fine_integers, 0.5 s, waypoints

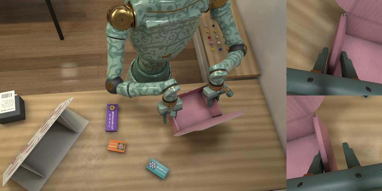R 505 -125 106, 39 -1 -92, -3 -100 -1, 39. L 493 123 102, 38 2 -93, 10 -100 2, 29. Base. Camera 815 -451 1243, -38 20 -91, 33 94 7
50506,-12494,10614,-30792,459,-6174,3879,49294,12343,10165,-30795,-1529,-6022,2878,0,0,0

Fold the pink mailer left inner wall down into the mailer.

49561,-14006,12311,-30231,5172,-4802,5814,46809,12790,12852,-30518,-6259,-4578,2830,7,-7,-6
